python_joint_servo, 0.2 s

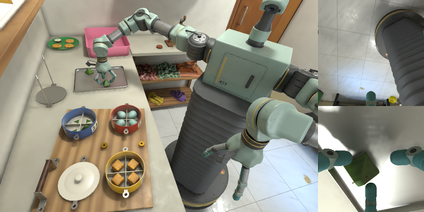R joints 73 104 -106 79 -97 69 -49, 181 -721 23, 0 0 -100, -100 -2 0, 56, tips 0 -36 137, 31 18 137, -31 18 138. L joints 101 32 -88 112 -116 114 -47, 438 113 238, 0 0 -100, 0 -100 0, 142, tips 0 82 147, 71 -41 147, -71 -41 147. Torso joints 365. Base. Camera 808 30 732, -64 -34 -69, -55 83 10
right.servo_j([1.271, 1.815, -1.846, 1.380, -1.701, 1.211, -0.859])
right.gripper.move(0.056)
right.move_thumb(0.000, -0.036, 0.137)
right.move_index(0.031, 0.018, 0.137)
right.move_middle(-0.031, 0.018, 0.138)
left.servo_j([1.767, 0.556, -1.544, 1.953, -2.027, 1.993, -0.825])
left.gripper.move(0.142)
left.move_thumb(0.000, 0.082, 0.147)
left.move_index(0.071, -0.041, 0.147)
left.move_middle(-0.071, -0.041, 0.147)
torso.move(0.365)
base.move(0.000, 0.000, 0.000)

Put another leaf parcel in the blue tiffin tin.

right.servo_j([1.272, 1.794, -1.895, 1.364, -1.664, 1.155, -0.847])
right.move_index(0.031, 0.019, 0.138)
right.move_middle(-0.031, 0.018, 0.137)
